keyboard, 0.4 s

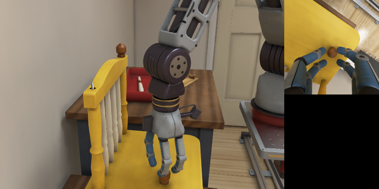R 52 411 595, 0 100 0, 40 0 -92, 26, tips 19 -21 146, 18 21 147, -18 21 147, -18 -21 146. Base. Camera 1191, 0 36 93, 100 0 0

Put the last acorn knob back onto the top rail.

> f20 s1 q7 x14 thumb 0 7 0 index 0 -7 0 middle 0 -7 0 ring 0 7 0
